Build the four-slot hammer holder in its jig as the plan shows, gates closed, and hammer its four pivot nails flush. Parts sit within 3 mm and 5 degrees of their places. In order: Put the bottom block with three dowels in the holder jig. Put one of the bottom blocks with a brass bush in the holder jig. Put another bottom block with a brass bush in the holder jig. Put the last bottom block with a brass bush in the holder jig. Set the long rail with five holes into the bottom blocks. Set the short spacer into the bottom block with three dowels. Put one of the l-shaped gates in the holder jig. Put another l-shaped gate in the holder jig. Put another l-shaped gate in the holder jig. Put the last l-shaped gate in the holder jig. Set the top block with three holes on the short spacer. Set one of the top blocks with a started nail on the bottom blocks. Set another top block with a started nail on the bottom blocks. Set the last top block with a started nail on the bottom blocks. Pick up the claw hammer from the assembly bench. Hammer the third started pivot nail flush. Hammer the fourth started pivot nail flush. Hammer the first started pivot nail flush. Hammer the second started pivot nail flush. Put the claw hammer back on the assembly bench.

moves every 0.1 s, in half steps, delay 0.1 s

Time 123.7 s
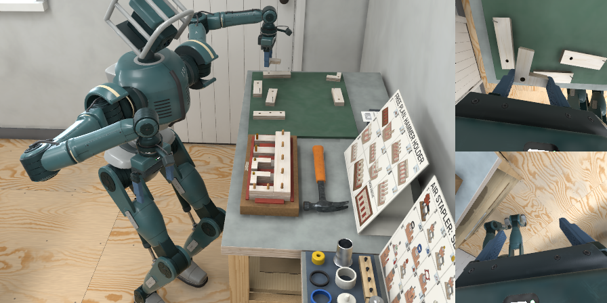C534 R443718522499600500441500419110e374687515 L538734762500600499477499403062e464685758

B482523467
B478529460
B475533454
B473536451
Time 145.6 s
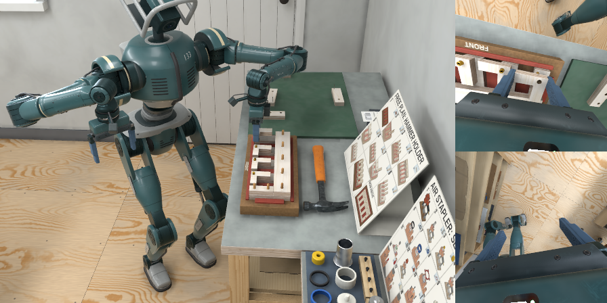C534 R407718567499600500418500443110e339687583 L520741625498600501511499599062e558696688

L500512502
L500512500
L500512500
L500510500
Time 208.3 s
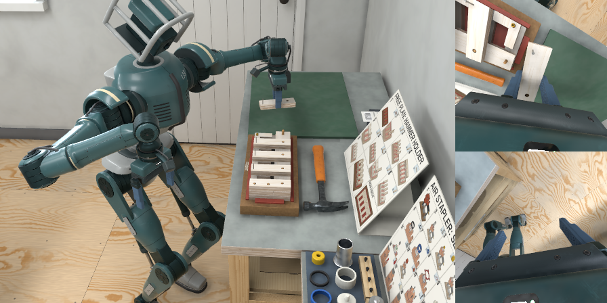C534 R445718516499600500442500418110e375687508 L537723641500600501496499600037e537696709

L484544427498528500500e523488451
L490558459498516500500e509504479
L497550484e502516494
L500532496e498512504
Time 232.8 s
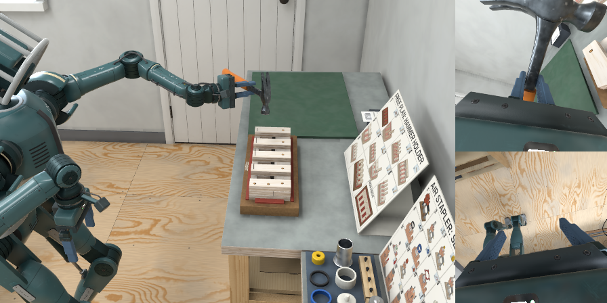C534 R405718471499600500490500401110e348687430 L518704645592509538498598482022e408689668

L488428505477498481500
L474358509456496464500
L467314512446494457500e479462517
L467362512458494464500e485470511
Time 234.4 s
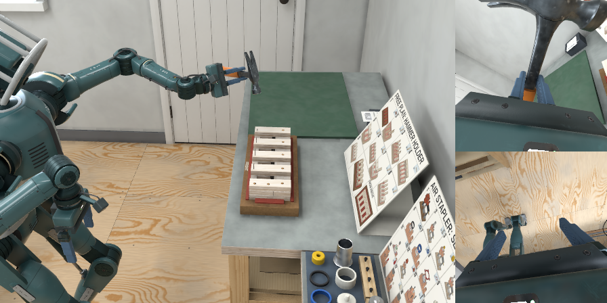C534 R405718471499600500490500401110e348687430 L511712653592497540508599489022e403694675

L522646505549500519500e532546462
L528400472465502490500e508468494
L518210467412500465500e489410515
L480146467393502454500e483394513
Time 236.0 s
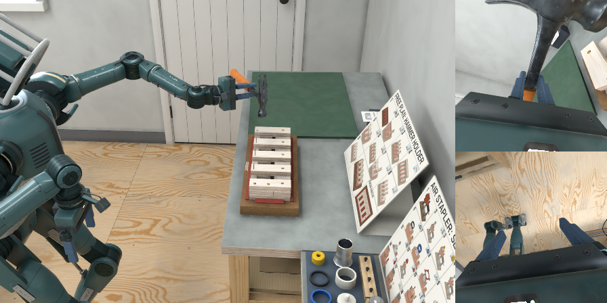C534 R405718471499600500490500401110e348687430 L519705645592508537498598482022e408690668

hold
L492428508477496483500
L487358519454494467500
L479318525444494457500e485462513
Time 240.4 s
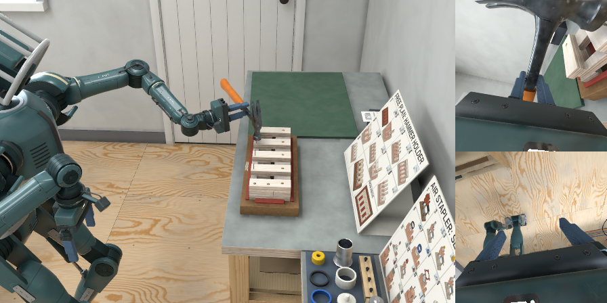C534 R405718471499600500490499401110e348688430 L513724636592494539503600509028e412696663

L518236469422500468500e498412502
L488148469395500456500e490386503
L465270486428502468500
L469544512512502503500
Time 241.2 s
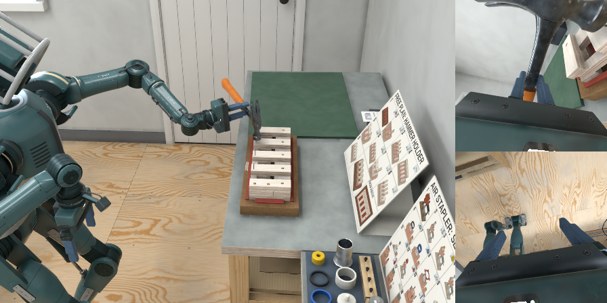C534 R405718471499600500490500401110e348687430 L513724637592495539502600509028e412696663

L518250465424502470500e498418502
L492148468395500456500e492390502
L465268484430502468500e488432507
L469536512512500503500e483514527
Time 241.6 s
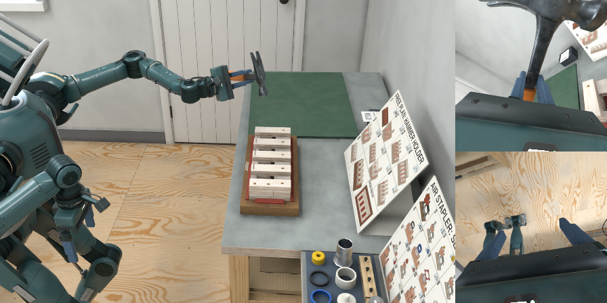C534 R405718471499600500490500401110e348688430 L514677630591496541523588458022e413686661

L492778533584498537500e491582525
L512866539611498550500e513614487
L517724519574500530500e520574469
L523450483484502493500e511486485
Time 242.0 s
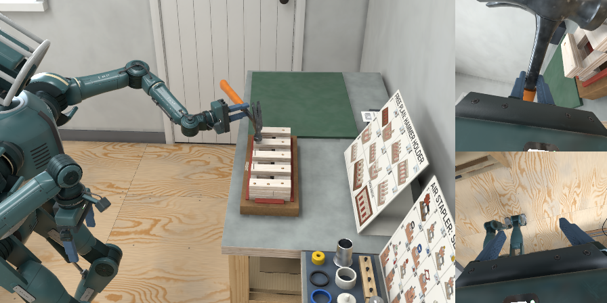C534 R405718471499600500490499401110e349687430 L513728636592495539502599510029e413700661

L524314459443502485500e506434494
L513354443456502502500e509438483
L501460446483504517500
L500510472499502514500
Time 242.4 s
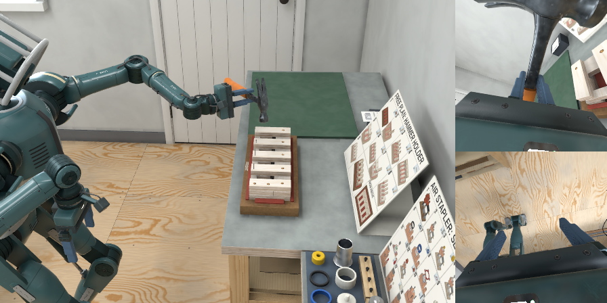C534 R405718471499600500490500401110e348688430 L517703627592505538502598482023e414690660

L502496494
L498490502498500498500
hold
hold
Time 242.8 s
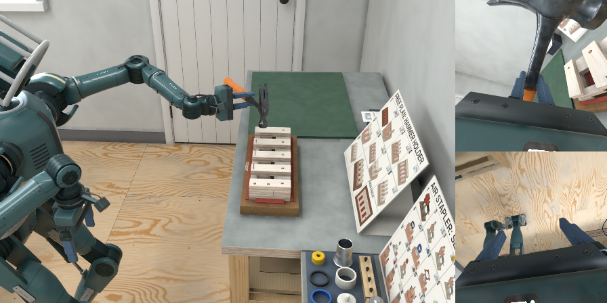C534 R405718471499600500490500401110e349688430 L517704625592509538498598483022e415689658

hold
hold
L498496500498500496500
hold
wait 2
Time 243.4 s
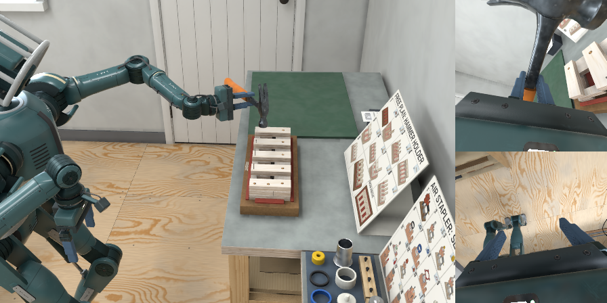C534 R405718471499600500490500401110e349688430 L517704625592508538499598482022e415689658

L490426509477498483500
L483354519454496467500e485466519
L477312523442494459500e483456517
L477358521456496466500e487466511
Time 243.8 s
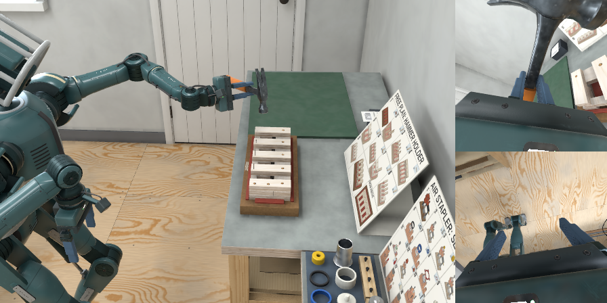C534 R405718471499600500490500401110e349688430 L515685628592503539514591462022e413683661

L480540529516498495500e484520529
L484734537578498528500e484574537
Re500500500 L498854538609498548500e504606506
L512808527596500541500e524600467
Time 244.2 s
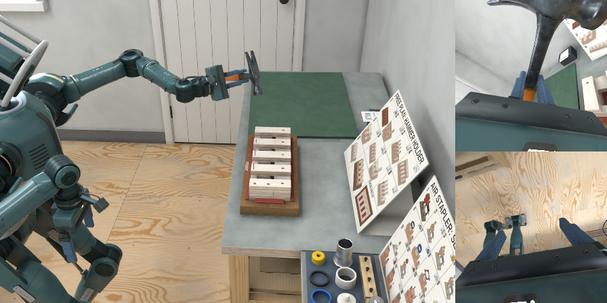C534 R405718471499600500490500401110e349688430 L511695633592497540514596474022e410689666

L522562493518502507500e517522475
L526328466443504483500e502444498
L510174459406500463500e496396502
L476186471406500461500e490402501
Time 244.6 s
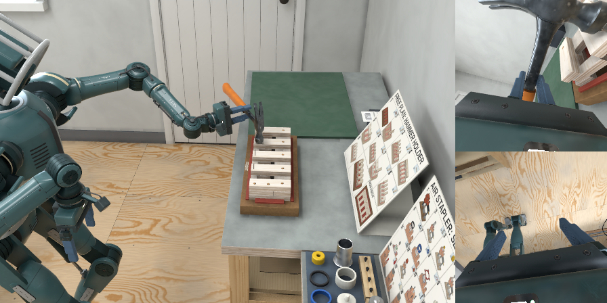C534 R406718471499600500490500401110e349688430 L516714634592496539508599490028e413695662

L464428500479502491500e483474519
L477698527564500526500e484556531
Re502504500 L504854540609498548500e504608506
L514806527600502540500e524602467
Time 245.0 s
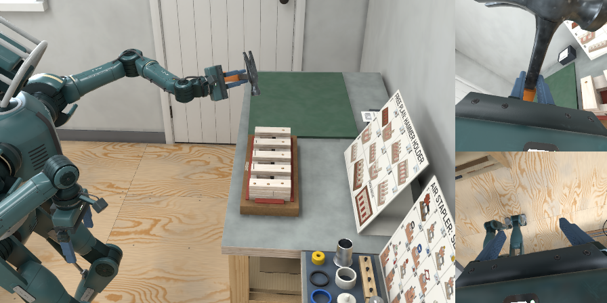C534 R405718471499600500490500401110e349689430 L511706635592499540509598483022e411695665

L520558495522502507500e515522477
L524326467443502479500e502442496
L510174459403500457500e496396502
L476188471406500459500e490404501
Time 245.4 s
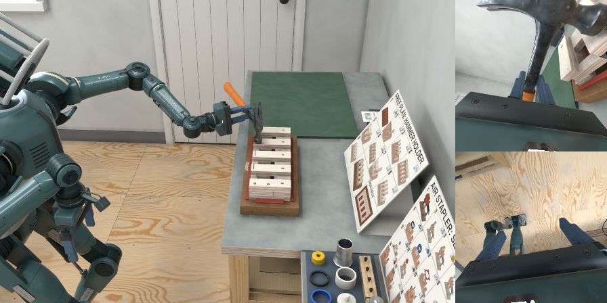C534 R405718471499600500490499401110e349688430 L516714635592497539507599491028e413695662

L464422502477500489500e483480521
L477694527562500527500e486562531
L504854538607500548500e502606506
L514812527600502540500e524598465
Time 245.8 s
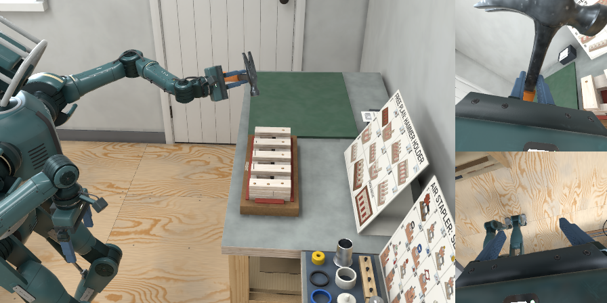C534 R405718471499600500490500401110e349688430 L511695633592498540514595473022e410689665

L520562495522502507500e519520473
L528344464449502485500e504448494
L527304440445502491500e509430487
L511412439475504513500e513454475
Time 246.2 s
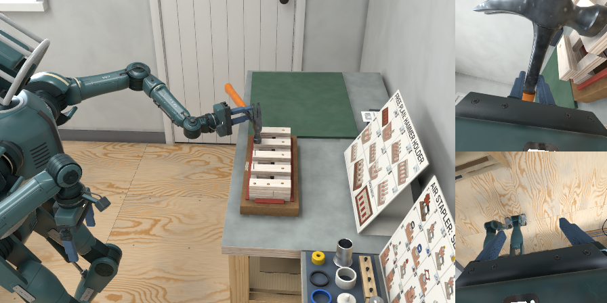C534 R406718471499600500490499401110e349688430 L516716634592498539505600493028e413695662

Re500500500 L506486460493504516500e511480479
L503500488
L498492500
L496494500500500498500
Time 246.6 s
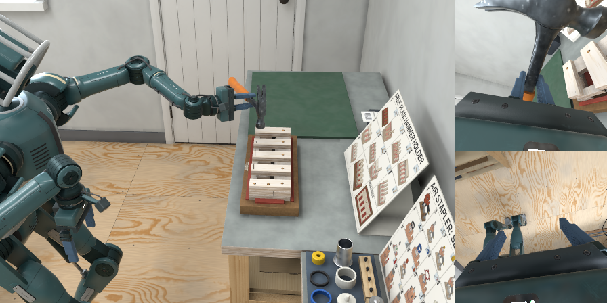C534 R405718471499600500490500401110e349688430 L518705626592510537497598482023e415689658

hold
L498484500496500496500
L494426506477498481500
L491364511456494466500e490468509
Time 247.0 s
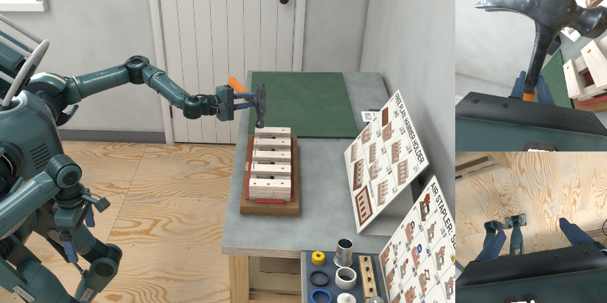C534 R405718471499600500490500401110e349688430 L518704626592509537497598482022e415689658

L487328513446492459500e492458502
L487364513456494464500
L485538525514498493500
L486736535576500528500e488574533
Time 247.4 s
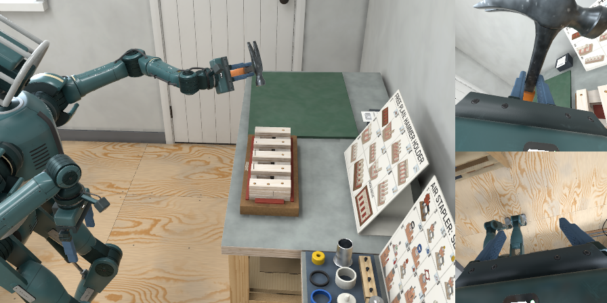C534 R405718471499600500490500401110e349688430 L515674629591498540524584451022e413685661

L500854536609500546500e504604502
L511808525596500541500e524602461
L518562493519500509500e515524475
Re500500500 L522324467443502481500e500440502
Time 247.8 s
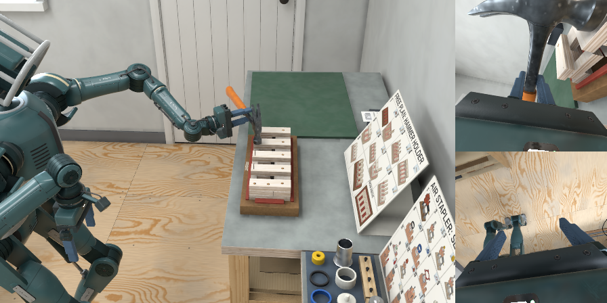C534 R405718471499600500490499401110e349689430 L515729636592494539503600509030e414701659

L508164467402500459500e491388513
L475186481402502461500e487402511
L466426506475502489500e481476525
L480698529562500527500e488562529
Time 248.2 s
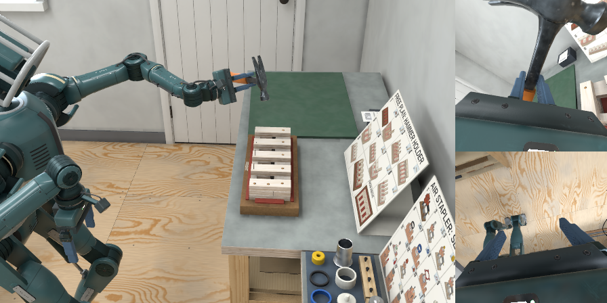C534 R405718471499600500490500401110e349689430 L516680630591497540522588457023e413685660

L504856538605498548500e506610500
L511808525598502541500e522602463
L518564493522502507500e517524473
Re500502500 L522344465451502485500e504446498
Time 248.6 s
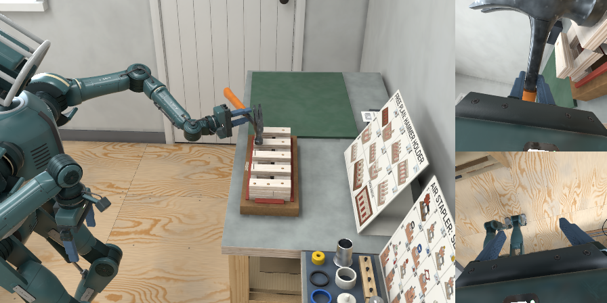C534 R405718471499600500490499401110e349689430 L515730637592495539502600509030e414701660

L517302449448502495500e502422500
L497394444477504515500e505442488
L494476464495504516500e505472488
L499498488500502508500e502492496
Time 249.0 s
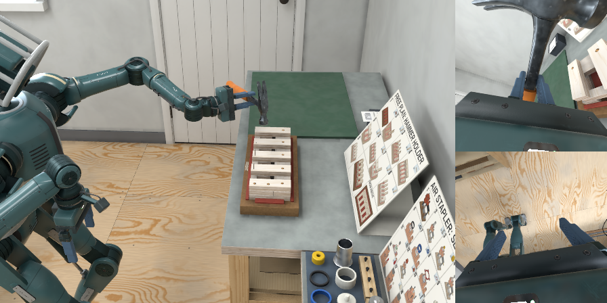C534 R405718471499600500490500401110e349689430 L517704627592506538501598482022e415690659

L500496502
hold
L498484500496500494500
L490430507477496481500
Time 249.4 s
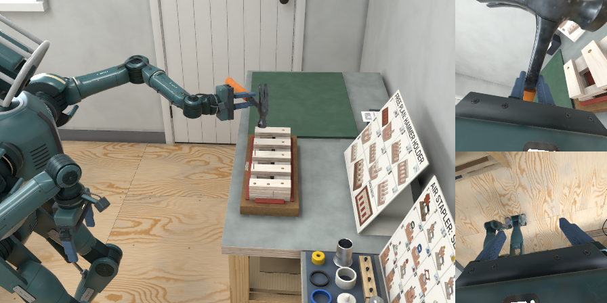C534 R405718471499600500490500401110e349689430 L518704626593509537497598483022e415689658

L481368515456494466500
L475332519446492457500e487466515
L475370521456494462500e491474511
L480544529514496493500e485516525
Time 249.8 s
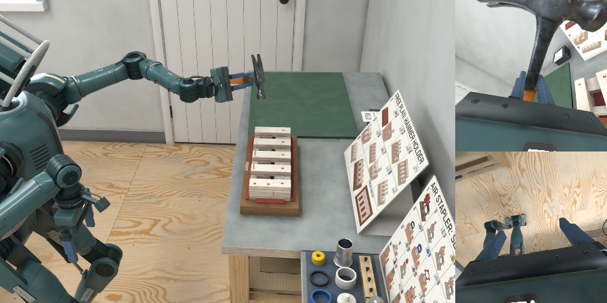C534 R405718471499600500490500401110e349689430 L515683628592501539516589458022e413685661

L484738535576498528500e486570531
Re498496500 L502844536607498546500e506606500
L514812527597500543500e524604461
L522582499525500513500e518528471
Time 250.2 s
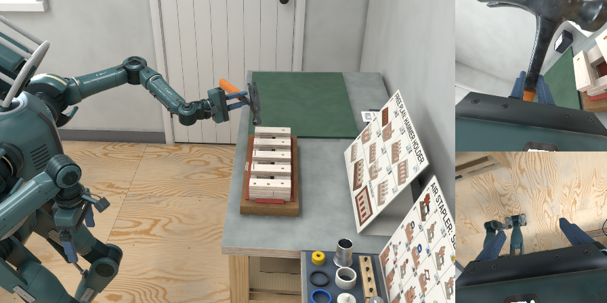C534 R405718471499600500490499401110e349689430 L512717635592496540507600495022e412696664

L526344468447502487500e502446500
L510180461404502461500e491394515
L474170473399502458500e488398509
L462394498469502486500e483470521
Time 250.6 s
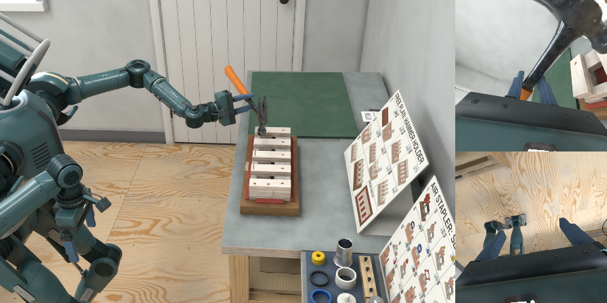C534 R406718471499600500490500401110e348688430 L517700632591497540515596475028e413691661

L477674525555500523500e485548527
Re502506500 L504844538603498546500e504602502
L516824531603500544500e526608460
L518606499537500514500e520538467
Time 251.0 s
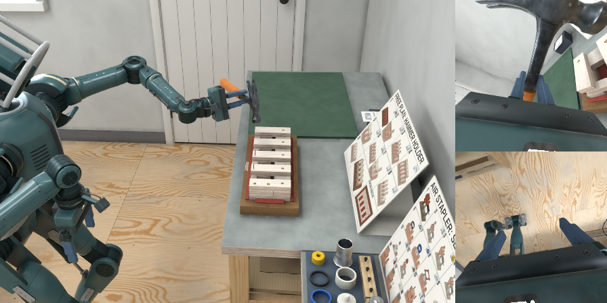C534 R405718471499600500490500401110e349689430 L512715636592497540507599491022e411695664

L524376467457502486500e508460494
L525294449443502487500e504424498
L507372442471504512500e507436486
L499462454491506519500e509470483
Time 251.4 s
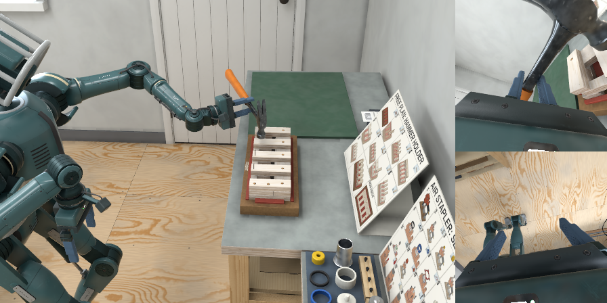C534 R405718471499600500490500401110e349688430 L517709632592499540507599486026e414694660

Le504490492
Re500500500
L498494500
hold
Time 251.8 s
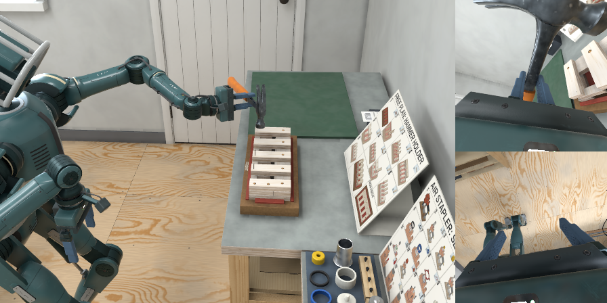C534 R405718471499600500490500401110e349689430 L517705626592508537498598483022e415689658

hold
hold
L490418470475496483500
L483342441454494467500
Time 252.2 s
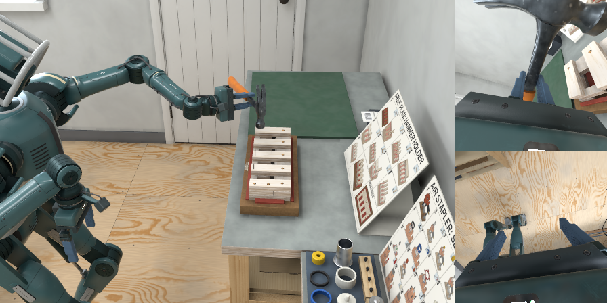C534 R405718471499600500490500401110e349688430 L517705626593508537498598483022e415689658

L478298421444494457500e519448447
L476348433456494464500e517454445
L480526473512498493500e507508488
L485730515576500528500e499574526
